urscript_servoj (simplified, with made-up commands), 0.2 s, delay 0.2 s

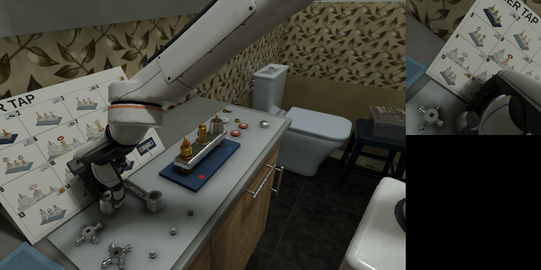R joints -37 31 97 -51 27 57, 639 386 44, 0 1 -100, 98 17 0, 34, tips 22 38 177, 34 94 178, 9 94 178, -14 57 92, -30 56 83. Torso joints 520. Base. Camera 192 515 453, 60 -61 -52, -72 -69 -2
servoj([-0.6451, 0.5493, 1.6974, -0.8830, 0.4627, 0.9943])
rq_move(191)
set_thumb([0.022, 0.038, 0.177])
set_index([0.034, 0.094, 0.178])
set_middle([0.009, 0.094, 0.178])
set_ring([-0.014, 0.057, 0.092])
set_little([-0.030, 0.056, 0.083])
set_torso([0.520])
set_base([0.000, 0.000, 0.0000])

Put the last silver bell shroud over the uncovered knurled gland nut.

servoj([-0.6461, 0.5467, 1.6955, -0.8784, 0.4670, 0.9875])
rq_move(221)
set_thumb([0.022, 0.056, 0.172])
set_index([0.033, 0.084, 0.176])
set_middle([0.009, 0.085, 0.175])
set_ring([-0.014, 0.057, 0.085])
set_little([-0.029, 0.057, 0.077])
set_base([0.000, 0.000, -0.0003])
